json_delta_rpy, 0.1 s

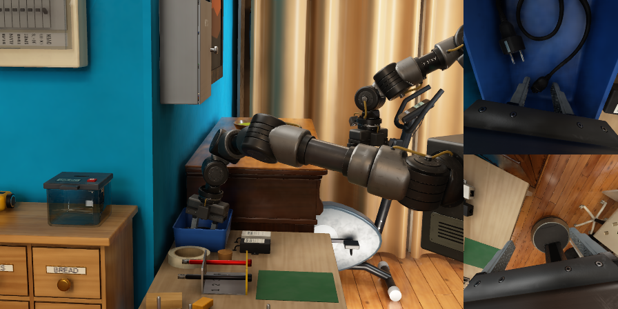R 456 36 220, 0 0 -100, 0 -100 0, 110. L 671 460 23, 14 12 -98, -75 -63 -18, 43. Camera -868 1378 600, 82 -54 -18, -55 -83 1

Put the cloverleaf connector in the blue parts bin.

{"left": {"position": {"x": -0.6, "y": -0.7, "z": 9.8}}}
